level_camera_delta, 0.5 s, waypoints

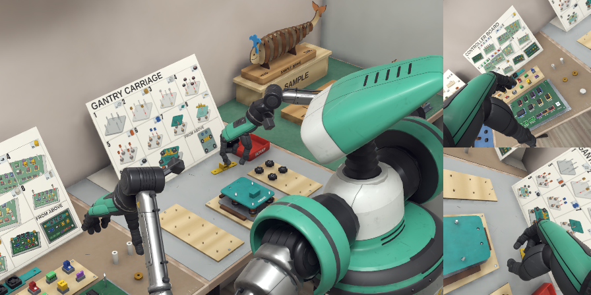R 25 1142 1739, 1 100 0, -100 1 -2, 10, tips 15 29 123, 16 65 124, 6 43 73, -10 40 65, -21 39 59. L -216 949 1169, 0 100 0, 73 0 -68, 96, tips 15 12 123, 21 -106 124, 4 -106 125, -13 -107 122, -28 -104 102. Base. Camera 2065, -1 53 85, 100 1 0

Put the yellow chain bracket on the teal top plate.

R471526574500429500508t499495501i499506501m500500502r500500502l500500502 L500500500 B500500500
